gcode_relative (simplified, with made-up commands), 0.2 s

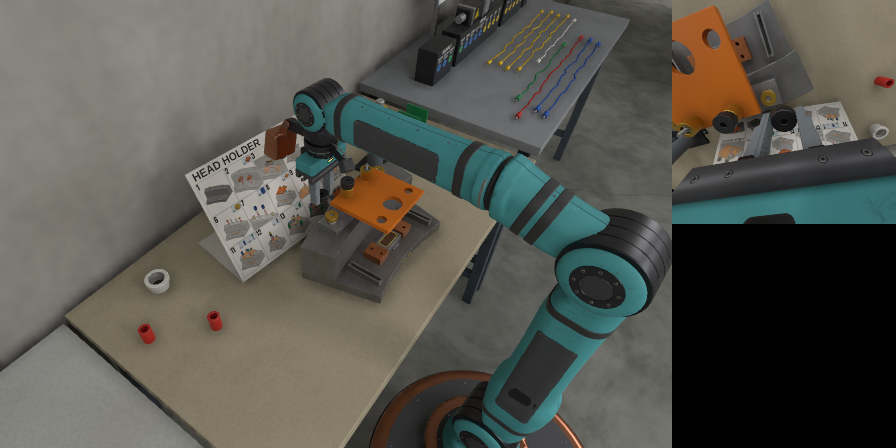R 527 246 243, 0 1 -100, -51 86 1, 33. Base. Camera -211 488 949, 65 -24 -72, -35 -94 1

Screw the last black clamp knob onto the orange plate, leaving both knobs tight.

G91 G1 X27.5 Y-45.2 Z13.4 A-0.1 B0.0 C16.2 S0.0
